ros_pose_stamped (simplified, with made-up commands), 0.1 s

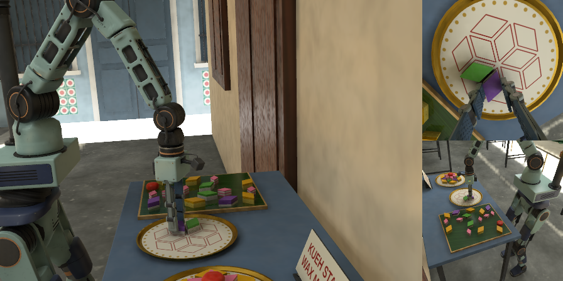R 422 -182 40, -1 0 -100, -35 -94 0, 34. Base. Camera 489 -1303 524, 3 97 -24, 100 -5 -5
pose: {position: {x: 0.4219, y: -0.1819, z: 0.0401}, orientation: {x: 0.984, y: -0.178, z: -0.004, w: 0.002}}
gripper: {position: 0.0338}
base: {forward: 0.0000, left: 0.0000, turn_left: 0.000}

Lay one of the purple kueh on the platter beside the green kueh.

pose: {position: {x: 0.4219, y: -0.1819, z: 0.0376}, orientation: {x: 0.984, y: -0.180, z: -0.003, w: 0.002}}
gripper: {position: 0.0488}
base: {forward: 0.0000, left: -0.0001, turn_left: 0.000}
